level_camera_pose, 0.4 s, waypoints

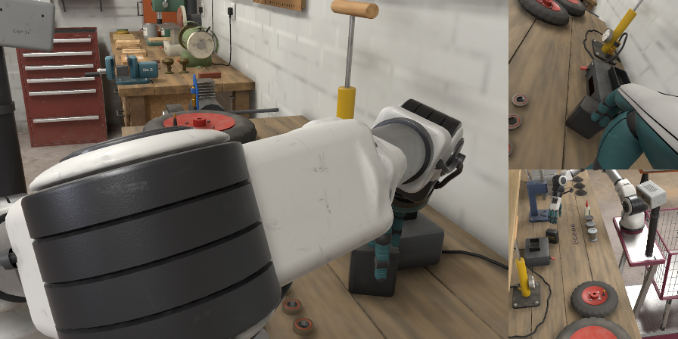R 181 372 632, 0 100 0, 16 0 99, 74, tips 15 2 124, 21 91 125, 4 91 125, -12 93 122. Camera 491, 0 36 93, 100 -1 0
R545593408500600500516500599074t500500500i500500500m500500500r500500500

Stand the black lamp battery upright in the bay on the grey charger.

R546593416500600500516500599062t500506500i500494500m500495500r500490500
